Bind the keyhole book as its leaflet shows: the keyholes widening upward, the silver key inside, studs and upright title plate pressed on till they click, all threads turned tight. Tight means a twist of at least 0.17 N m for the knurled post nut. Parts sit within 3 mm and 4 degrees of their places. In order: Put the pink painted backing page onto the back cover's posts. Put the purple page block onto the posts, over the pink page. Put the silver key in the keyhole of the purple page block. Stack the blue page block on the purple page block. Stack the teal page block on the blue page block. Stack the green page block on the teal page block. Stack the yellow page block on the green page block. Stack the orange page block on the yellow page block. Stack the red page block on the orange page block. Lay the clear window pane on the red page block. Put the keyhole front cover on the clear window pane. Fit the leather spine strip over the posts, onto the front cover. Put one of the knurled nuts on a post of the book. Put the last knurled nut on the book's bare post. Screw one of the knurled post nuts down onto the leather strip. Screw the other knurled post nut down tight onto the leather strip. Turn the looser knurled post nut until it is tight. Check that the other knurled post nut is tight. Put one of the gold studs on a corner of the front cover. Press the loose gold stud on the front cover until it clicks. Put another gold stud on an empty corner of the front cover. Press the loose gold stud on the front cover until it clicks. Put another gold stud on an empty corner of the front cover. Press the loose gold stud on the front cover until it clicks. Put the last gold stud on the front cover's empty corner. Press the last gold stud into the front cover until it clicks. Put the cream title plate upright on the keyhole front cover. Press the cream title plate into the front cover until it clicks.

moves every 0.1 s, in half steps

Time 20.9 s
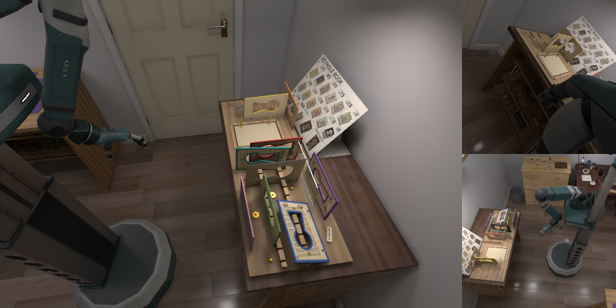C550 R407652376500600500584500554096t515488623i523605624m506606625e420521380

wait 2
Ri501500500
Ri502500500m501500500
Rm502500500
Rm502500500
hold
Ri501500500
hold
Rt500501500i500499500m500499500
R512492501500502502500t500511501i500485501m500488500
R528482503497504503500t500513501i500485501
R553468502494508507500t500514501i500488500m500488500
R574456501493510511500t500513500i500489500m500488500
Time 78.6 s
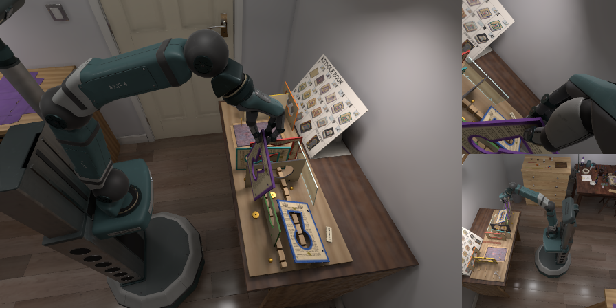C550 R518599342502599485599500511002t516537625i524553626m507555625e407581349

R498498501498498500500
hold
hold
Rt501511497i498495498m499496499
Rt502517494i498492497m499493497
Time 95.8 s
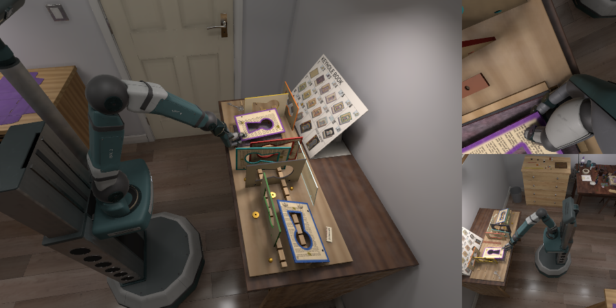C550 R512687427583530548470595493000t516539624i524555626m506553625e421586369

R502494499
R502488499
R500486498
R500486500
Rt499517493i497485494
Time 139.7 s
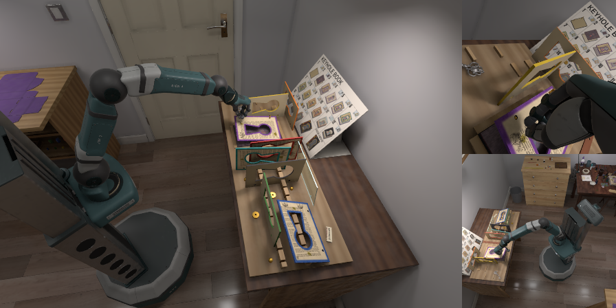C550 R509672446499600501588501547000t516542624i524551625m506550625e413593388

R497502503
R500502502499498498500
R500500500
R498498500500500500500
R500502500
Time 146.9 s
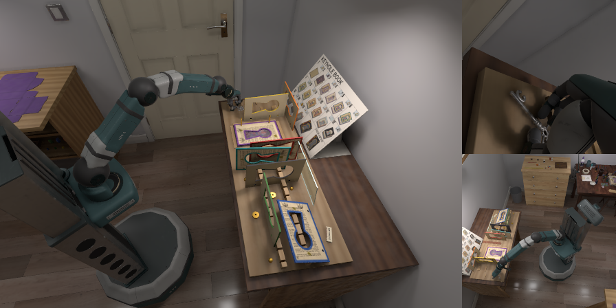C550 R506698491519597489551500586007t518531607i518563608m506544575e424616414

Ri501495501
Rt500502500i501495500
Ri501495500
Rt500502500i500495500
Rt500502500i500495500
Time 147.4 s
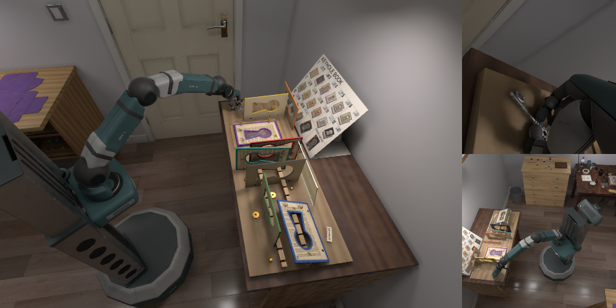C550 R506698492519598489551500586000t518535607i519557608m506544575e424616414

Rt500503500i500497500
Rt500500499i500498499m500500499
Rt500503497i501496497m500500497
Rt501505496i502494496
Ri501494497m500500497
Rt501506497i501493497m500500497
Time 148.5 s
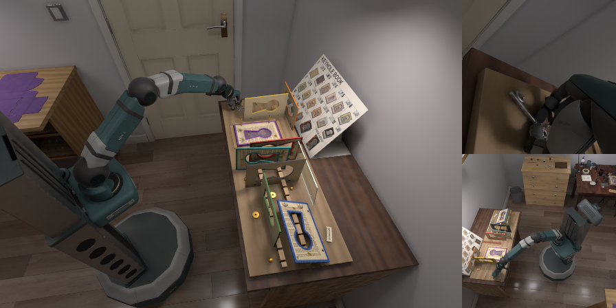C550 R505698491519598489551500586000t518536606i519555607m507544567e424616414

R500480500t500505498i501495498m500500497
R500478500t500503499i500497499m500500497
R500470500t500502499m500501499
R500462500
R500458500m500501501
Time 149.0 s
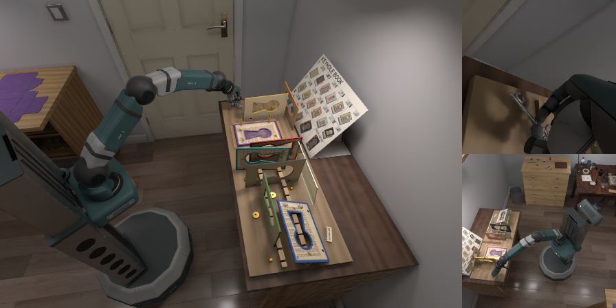C550 R505691491519597489550500586000t518535606i519555608m507544564e422614412

R500464500m500500501
R500478500500502502500
hold
R500498500500500500500
R500500500
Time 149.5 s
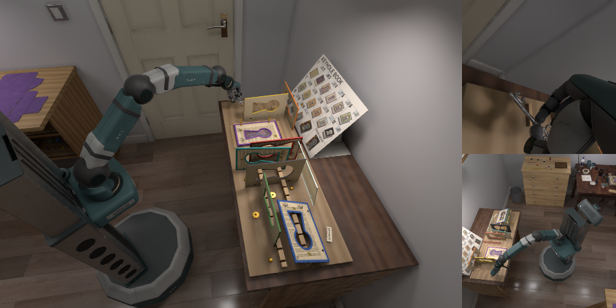C550 R505686491519598489551500586000t518535606i519555608m507544565e422612412

hold
B500500504
B500500511
B500500520
B500500527
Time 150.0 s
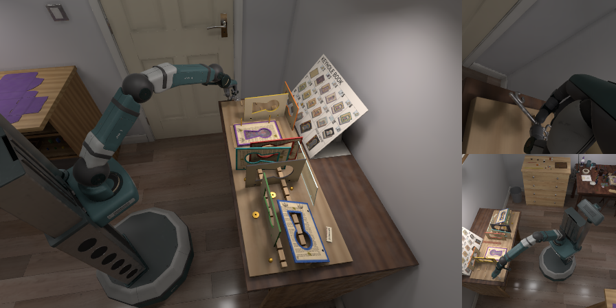C550 R500686497519598490547500588000t518535606i519555608m507544565e420612414

R498500501 B500500535
B500500543
B500500549
B500500555
B500500561
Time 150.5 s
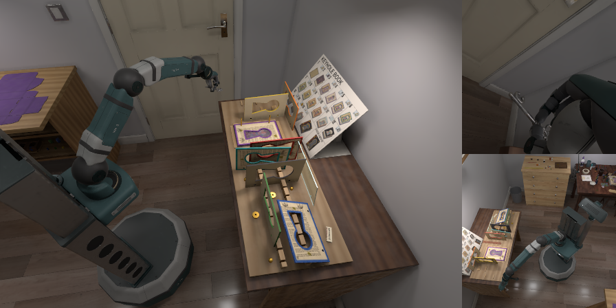C550 R473686519521598493531500595000t518535606i519555608m507544565e410612422

R498500501 B500500567
B500500571
B500500576
R500498500 B500500579
B500500581
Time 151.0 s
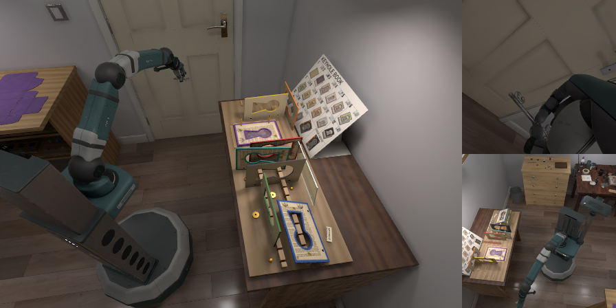C550 R423686543522598499504500600000t518535606i519555608m507544565e390613433

B500500583
B500500585
R498500500 B500500585
B500500585
B500500584
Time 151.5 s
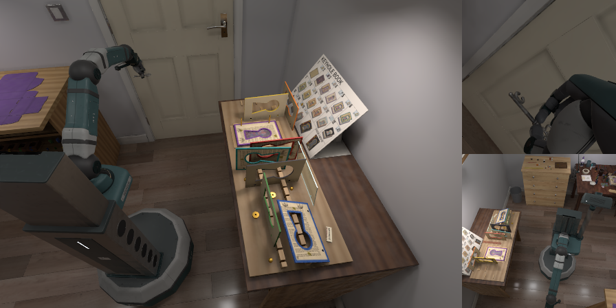C550 R362686553521598506473500596000t518535606i519555608m507544565e365613437

B500500582
B500500578
B500500575
B500500571
R500500500 B500500566
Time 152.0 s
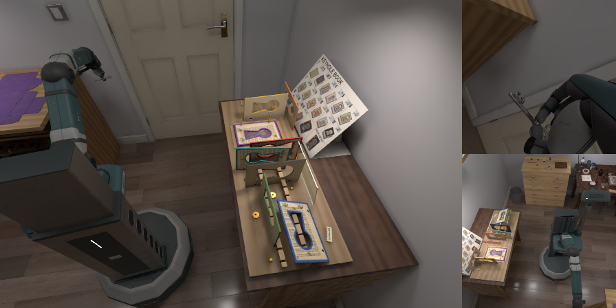C550 R307686545518598511447500585000t518535606i519555608m507544565e342613435

R502500500 B500500560
B500500554
B500500548
B500500541
R500498500 B500500534
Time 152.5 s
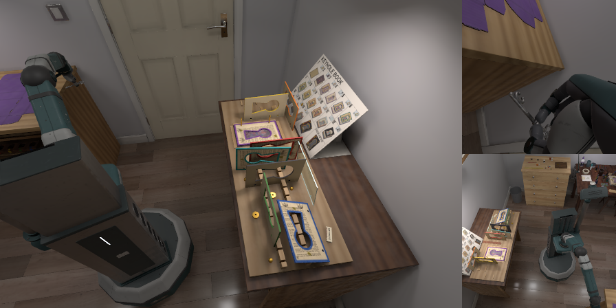C550 R274686532516598515433500574000t518535606i519555608m507544565e327613429

R502498500 B500500526
R502500500 B500500518
R502500500 B500500509
B498500503
B493500500
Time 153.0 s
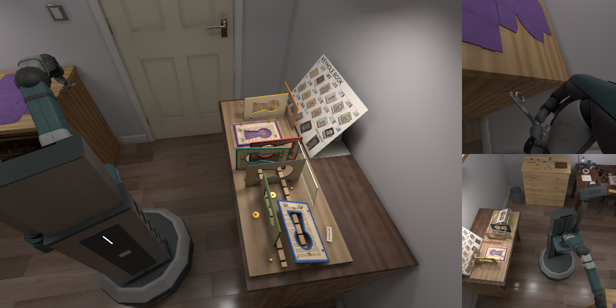C550 R267686528516598515429500571000t518535606i519555608m507544565e323612427

B484500499
R500498498 B475500499
B466500499
B459500499
B452500498
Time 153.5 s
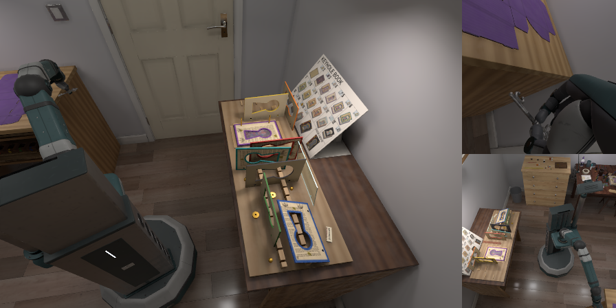C550 R274686515516598515429500571000t518535606i519555608m507544565e330612414

B445500498
B439500498
B435500498
B432500498
B430500498
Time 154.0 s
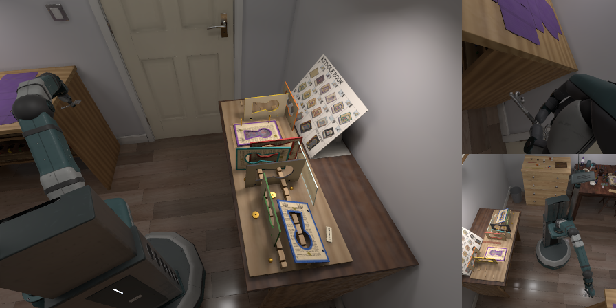C550 R293686484516598515430500571000t518535606i519555608m507544565e346612386

B429500498
B429500498
B430500498
B433500498
B437500498
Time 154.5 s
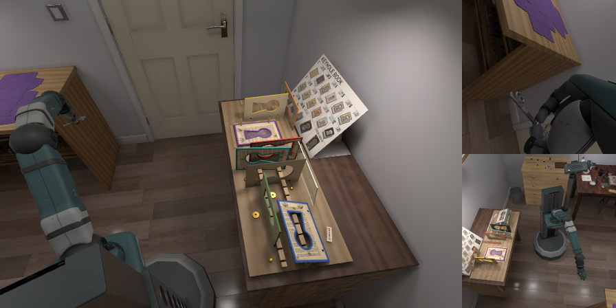C550 R312686452516598515430500572000t518535606i519555608m507544565e365612354

B441500498
B447500498
B454500499
B462500499
R500502502 B469500499
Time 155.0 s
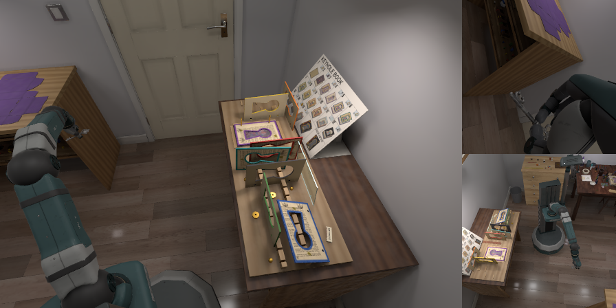C550 R325686430516598515431500572000t518535606i519555608m507544565e378612330

B478500499
B487500500
hold
hold
hold
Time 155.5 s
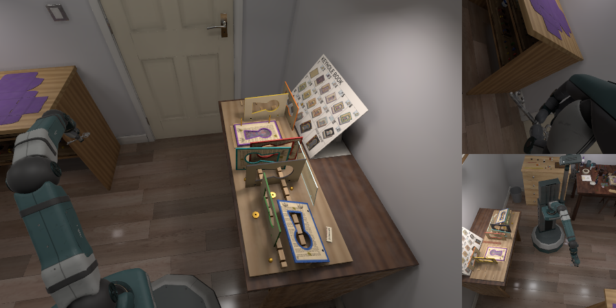C550 R327686426516598515431500572000t518535606i519555608m507544565e381612324

hold
hold
B500500497
B500500489
B500500478
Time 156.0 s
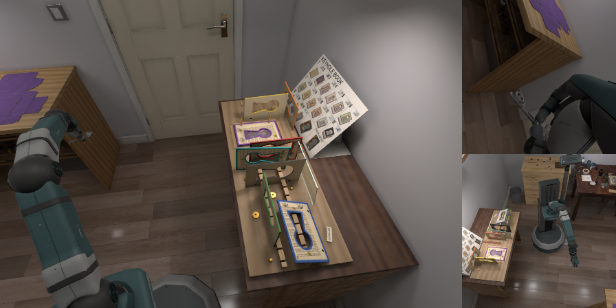C550 R330686428516598515432500574000t518535606i519555608m507544565e382613325

R502500500 B500500468
R502500500 B500500459
R502500500 B500500451
B500500443
R502500500 B500500435
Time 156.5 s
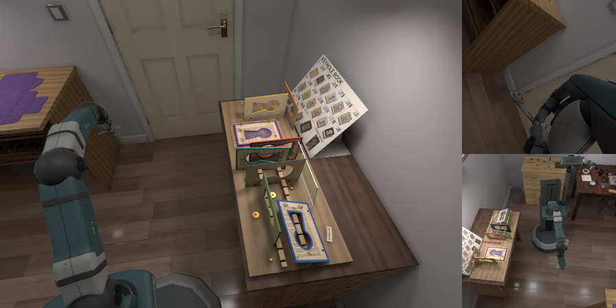C550 R363686441519598512446500584000t518535606i519555608m507544565e394612330

B500500429
R502498500 B500500425
B500500422
B500500419
R502500500 B500500418
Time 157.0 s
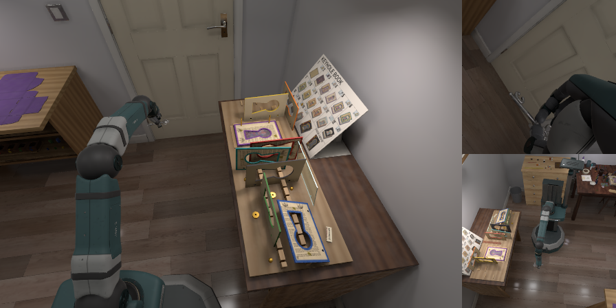C550 R420686449521598506473500596000t518535606i519555608m507544565e417612334

B500500418
B500500420
B500500423
B500500426
B500500431
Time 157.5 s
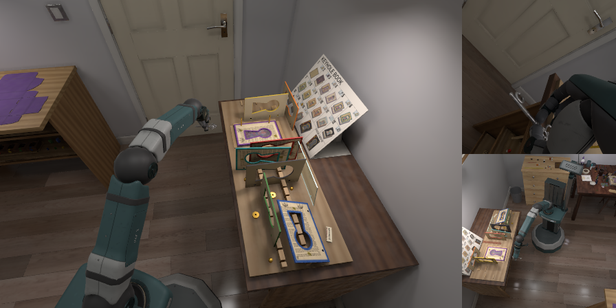C550 R476686441522598499501500600000t518535606i519555608m507544565e441613331

R500500500 B500500438
R498500500 B500500446
B500500454
B500500462
R500498500 B500500472
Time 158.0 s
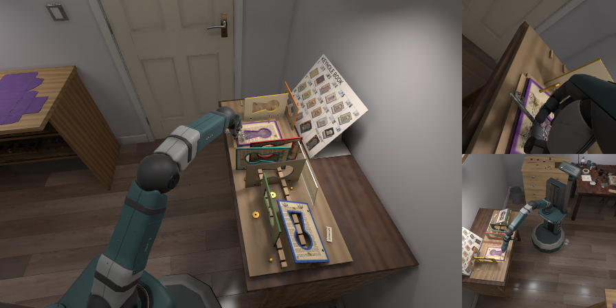C550 R508686428521598496519500598000t518535606i519555608m507544565e455612325

R498498501 B500500482
hold
R498500501
hold
hold
hold
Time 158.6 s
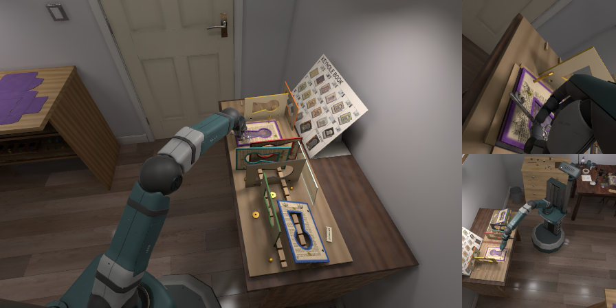C550 R511686426521598495521500598000t518535606i519555608m507544565e457613324

R507496506501496496500
R516490512500490490500
R525486516499486485500
R532482522500482482500
R537480525501480478500i501496497
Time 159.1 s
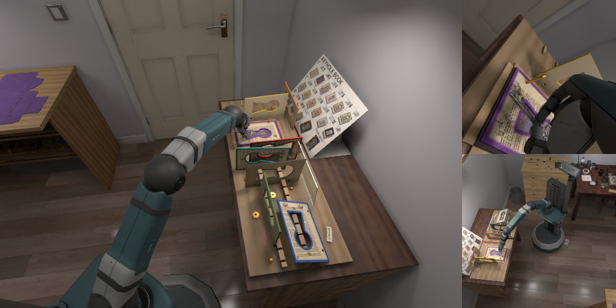C550 R516683430531595498511499599000t518535606i519555608m507544565e459615326

R542478524502480476500
R543478525500480473500t501504499i501495497m500500499
R544478523500480473500i501495497
R542480522500482475500t501505498i501494496
R538480521499484477500t501506497m500501499
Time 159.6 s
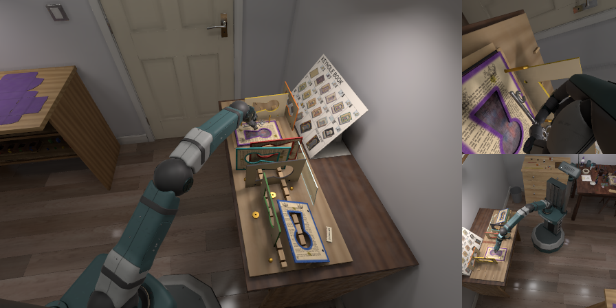C550 R528677437552585505492498600000t518535606i519555607m507544564e463623329

R529486517498488481500
R520490511499492487500t500507497i501493496
R509494504502496492500
R504498501t500504498i501495497
Rt500502499i501497498
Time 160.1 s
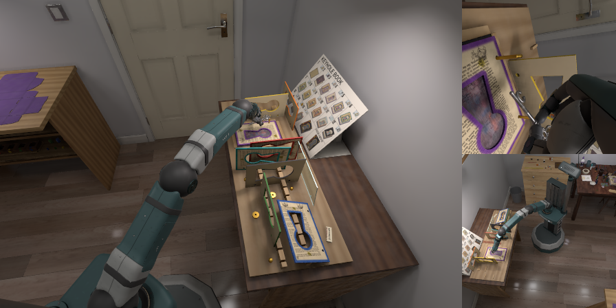C550 R533674440560580509485500599000t518535606i519555607m507545563e464626331

Rm500499501
R500504500
R496520499m500499502
R494540499
R494552499498498500500
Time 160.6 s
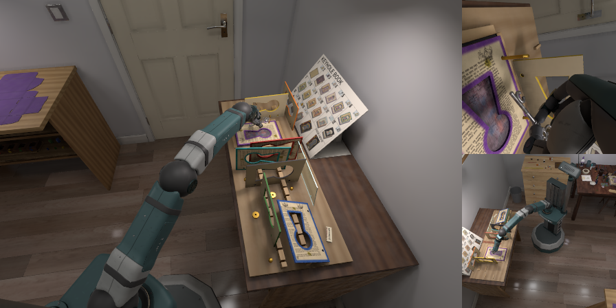C550 R533679440560580509485499599000t518535606i519555607m507544565e464626331

R494554499
R494544499
R496528499
R498520500
R502518500
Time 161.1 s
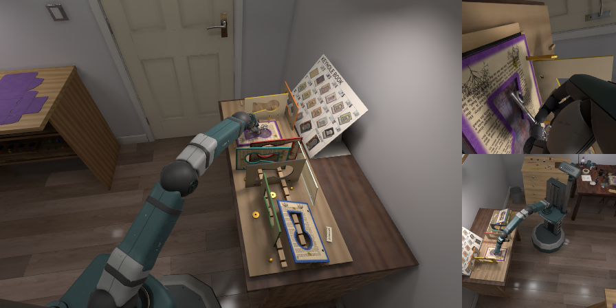C550 R532689439560579509485500599000t518535606i519555607m507544565e464628332

R504520501
R504518499
R504518499
R506516501500502500500
R504510501
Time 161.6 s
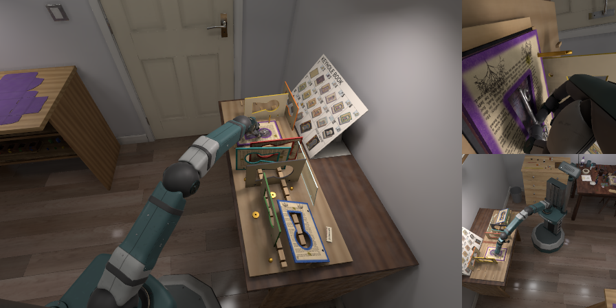C550 R533694440560580509485500599000t518535606i519555607m507544565e465631333

hold
R500500500500500500500
hold
hold
Rt500502500i500498500
Rt500501500i500499500
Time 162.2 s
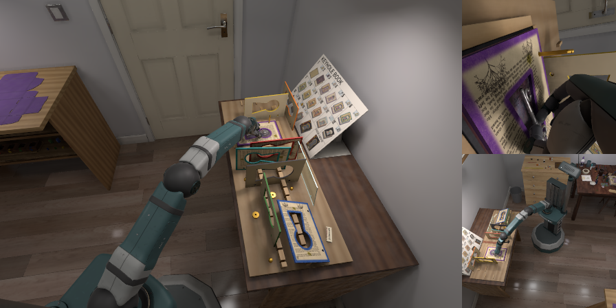C550 R533694440560580509485500599000t518535606i519555607m507544565e465631333

R500502498t500498500i500502500
Rt500495500i500505500
Ri500504500
hold
R500500500t500495501i499504501
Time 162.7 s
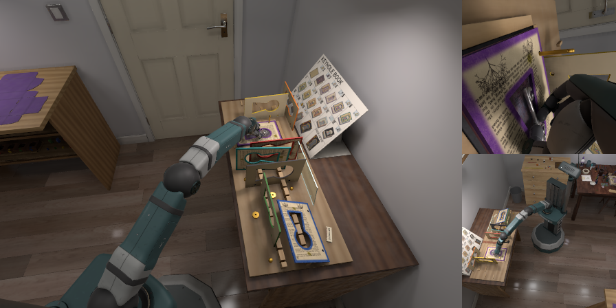C550 R533694440560580509485500599001t518534605i519556606m507544565e465631333

Rt500494502i499505502
R500492500t500494502
R498476501t500493502i499506502
R498460501i499507503
R500454498t500492503i499508503
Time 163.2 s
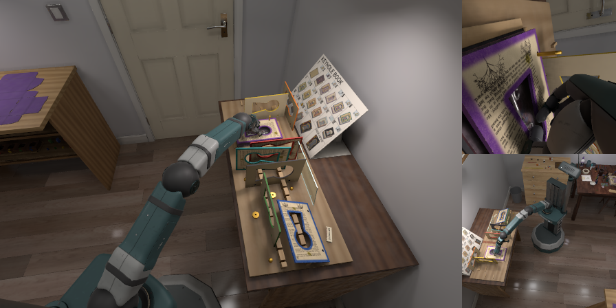C550 R533689440560580509485500599002t518533604i519556605m507544565e465630332

R502456499i499509504
R502462500t500491504
R500472500t500499501i500503501m500500502
Rt500505499i500498499m500499505
R500496500m500500506
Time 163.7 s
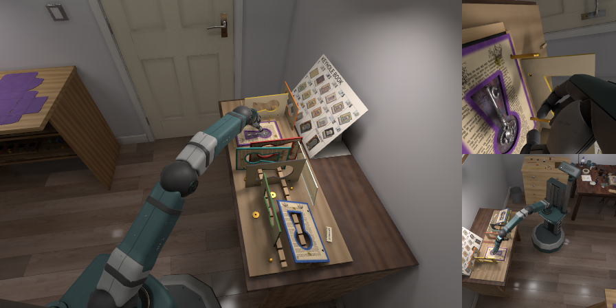C550 R533682440560580509485500599009t518529607i518563608m507543569e464628331

Rm500500506
Rt500502500
R500510500
R500526498m500500501
R500538498500502502500
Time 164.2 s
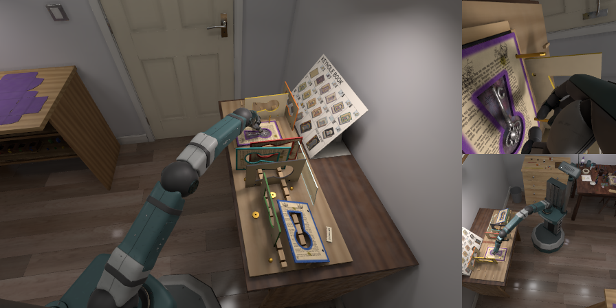C550 R533686439560580509485500599006t518532607i518562608m507544573e465628331

R499540498
R499534498
R499526498
R500520500
R500516500
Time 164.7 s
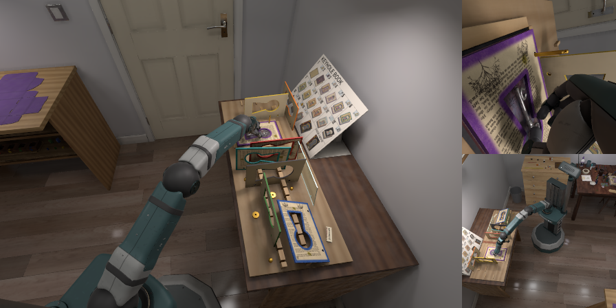C550 R533693439559580508486500599006t518532607i518562608m507544574e465630332

R500512500
hold
hold
Rt500504500i500495500
hold
Rt500504500i500495500
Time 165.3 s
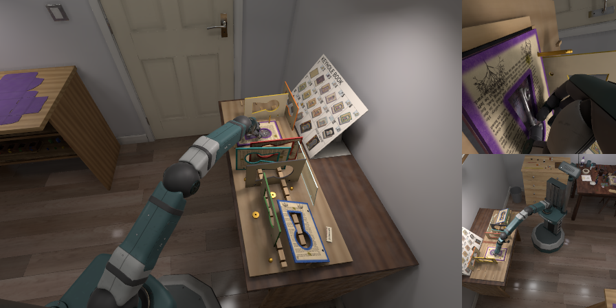C550 R533694439559580508486500599002t518535607i518559608m507544574e465631332

Ri501495500
Rt500502500i501495500
Ri501495500
Rt500499499i500499499
Rt500501497i500498497m500500497
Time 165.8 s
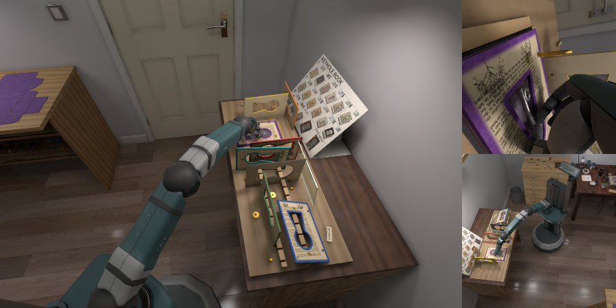C550 R533694439559580508486500599000t517535606i519555608m507544574e465631332

Rt501502498
R504500501501502502500i501497499m500500497
R505500503501504504500i500498500m500500497
Rm500500497
hold
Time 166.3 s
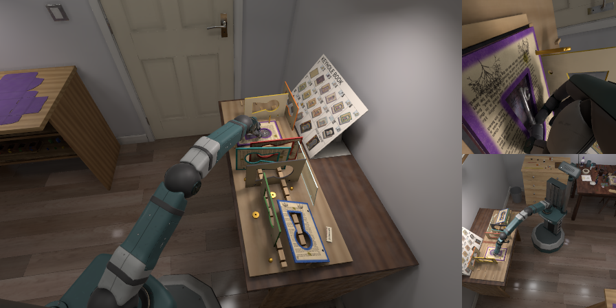C550 R533694439558581507488500599000t518535606i519555608m507544568e466632333

hold
R502502500500500502500t500501500i500499500
Rt500499500i500499500m500500501
R500502500500500500500t500498500i500502500
Rt500496500i499505500
Rt500495501
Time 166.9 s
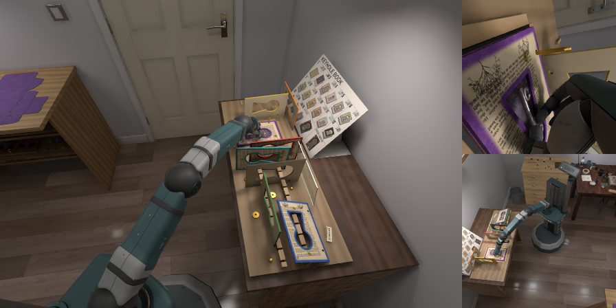C550 R533694439557582507488500599001t517533605i519556607m507544569e466632333

hold
R500500502i499504501
Rt501498500i499505501
R500492502t501498500i499505501
R500478502
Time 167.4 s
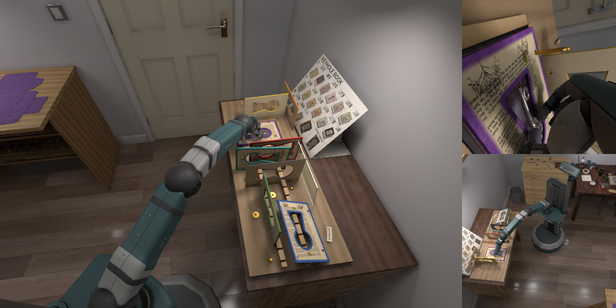C550 R533693440557582507488500599008t518529606i518561607m507544569e466632333

R501464502t500501501i499503501m500500501
R502456500t500503500i500501500m500500503
R502456499t500502500m500500504
R500460498
R502472499m499500502
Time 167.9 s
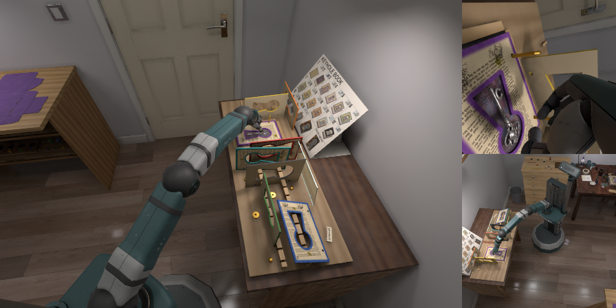C550 R533682440557582507488500599007t518531606i518562608m507544573e465630332

R502488500m499500502
hold
R500500500m500500501
hold
Rt500500502i500501503m500500501
Rt500493509i499509511m500501510
Rt501480517i500524517m499509531
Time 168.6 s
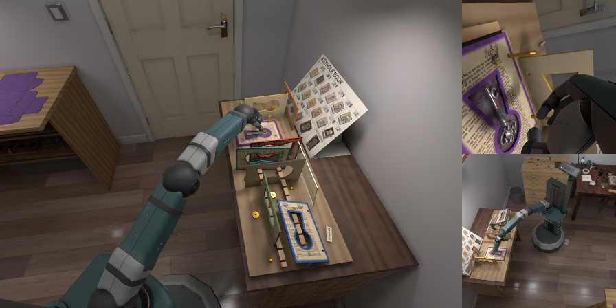C550 R534682440557582507488500599010t518530609i518566613m506543577e465629332

Rt499468515i503535512m499537546
Rt498468508i506530504m501559537
Rt498478501i503514500m501552517
Rt498488499i504506499m501526502
Rm501509499
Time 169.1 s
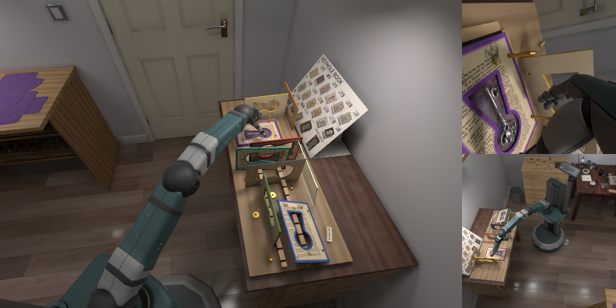C550 R534682440557582507488500599096t516490624i522604625m506603626e465629332

Ri502502499
R497492493504502501500t499512501i500488501m500488500
R492478482510506502500t500514501m500488500
R487458466518510502500t500514501i500490500m500488500
R482440453526514504500t500511500i500492499m500488500
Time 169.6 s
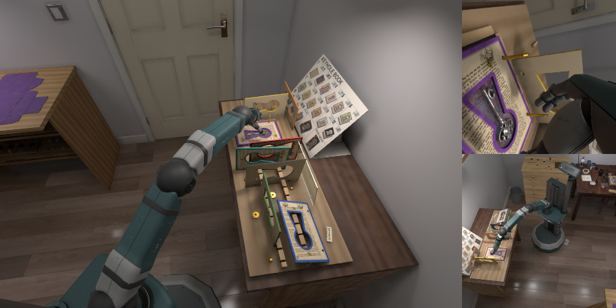C550 R532677436557581510492493599076t515502625i524592626m507593625e463620327

R478430445532516505500t500512500i500490500m500488500
R475428441533516508500t500511500i500489500m500488500
R475428441533516508500t500510500i500489500m500488500
R477428441533514508500t500509500i500489500m500488500
R477428441533514508500t500509500i500495500m500495500
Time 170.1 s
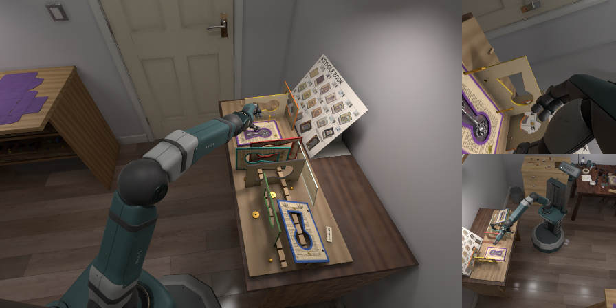C550 R526658422555579527508463592041t515518625i524576626m506573625e453598309

R478432443533512508500t500503500i500494500m500496500
R481442450529510507500t500503500
R486456462521506505500t500503499i500496499m500497499
R493474478512504503500t500501500i500499500m500499500
R498490491t500501500
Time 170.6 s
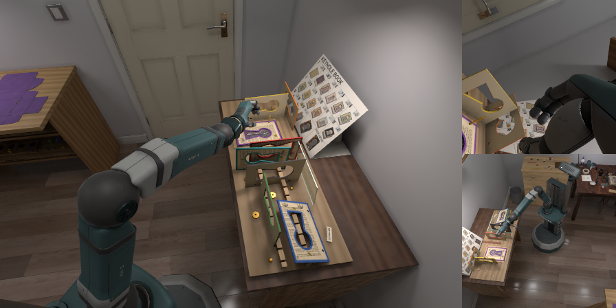C550 R521644411554574541517443580030t515524624i523569625m506569625e446589296

hold
hold
R500500500500500500500
B500500496
B500500487
B500500474
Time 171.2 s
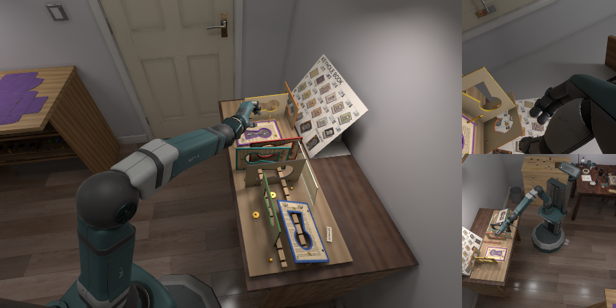C550 R523644409554574540519443580030t515524625i524570626m506569625e447588295

B500500461
R502500500 B500500449
R502500499 B500500440
B500500432
B500500426
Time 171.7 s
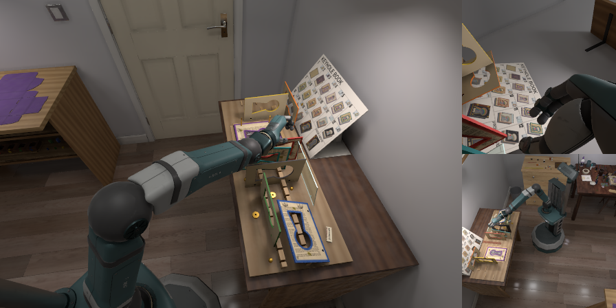C550 R552644386561574529534443575030t515524625i524570626m506569625e455588289

B500500424
R500500498 B500500423
B500500426
B500500430
R500500500 B500500438
